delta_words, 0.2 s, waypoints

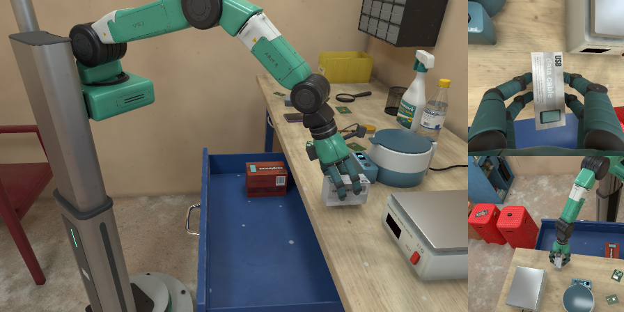R 268 476 667, 40 90 -17, 6 -21 -98, 37, tips 18 -27 146, 18 26 146, -18 25 146, -18 -28 146. Camera 1410, 0 50 87, 100 0 0

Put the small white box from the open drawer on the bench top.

R down 10 near 1 tipaway 0 close 15t500512496i500482494m500482494r500520494
